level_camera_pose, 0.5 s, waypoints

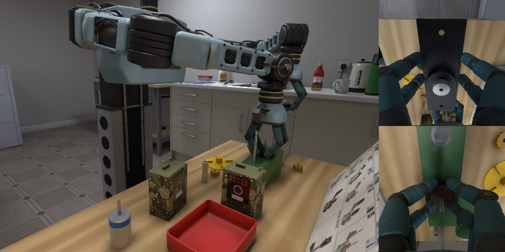R 210 213 572, 0 100 0, -78 0 62, 10, tips 19 -13 130, 19 14 131, -19 14 130, -19 -14 130. L 321 113 744, 0 100 0, 78 0 -62, 49, tips 18 32 130, 19 -33 131, -19 -33 131, -19 32 131. Base. Camera 298, 1 25 97, 100 -2 0
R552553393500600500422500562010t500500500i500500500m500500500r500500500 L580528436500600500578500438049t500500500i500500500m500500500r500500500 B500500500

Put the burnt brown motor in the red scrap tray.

R552531393500600500422500562000t499510496i500484492m500485494r500516492 L580528436500600500578500438034t500476493i500537487m500537487r500464487
